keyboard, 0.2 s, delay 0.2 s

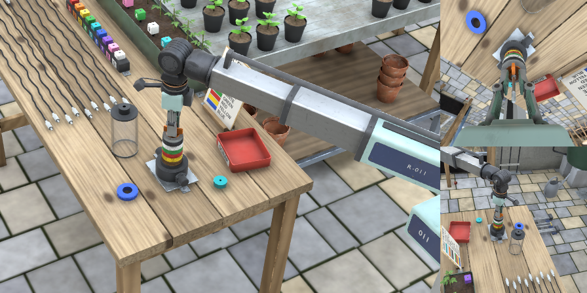R -33 1254 1470, 0 100 0, 18 0 98, 19. Base. Camera 1421, 5 67 75, 100 -7 0

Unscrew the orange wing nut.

> r1 q25 x18
